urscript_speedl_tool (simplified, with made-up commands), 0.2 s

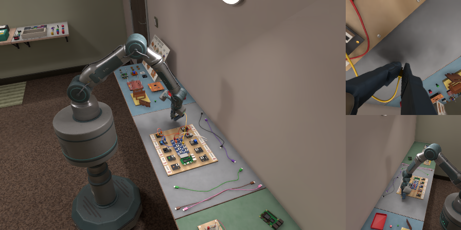R -22 1021 1392, -14 91 39, -79 -34 51, 7. Base. Camera 1063, -2 58 81, 100 3 0

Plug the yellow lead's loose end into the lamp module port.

speedl(in_tool([0.006, -0.024, -0.009, 0.18, 0.17, -0.67]), a=5)
rq_move(239)
set_base([0.000, 0.000, 0.00])
